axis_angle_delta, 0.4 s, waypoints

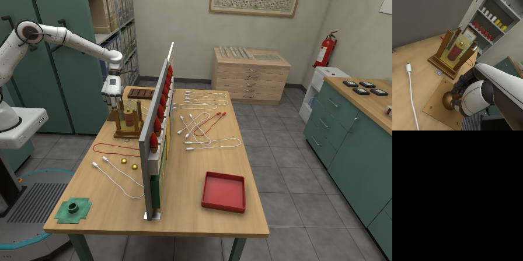R 596 222 51, 0 0 -100, 4 -100 0, 12, tips 21 49 176, 34 81 178, 9 82 177, -14 57 86, -30 57 77. Base. Camera 993 -990 753, 5 82 -57, 100 -2 6

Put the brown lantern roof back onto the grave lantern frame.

position: 0.1 0.0 2.0; gripper: 0.0; thumb: 0.2 2.1 -0.7; index: -0.3 -1.0 -0.4; middle: 0.0 -0.8 -0.3; ring: -0.1 0.1 -0.5; little: 0.0 0.2 -0.4
base: 0.0 0.0 0.0
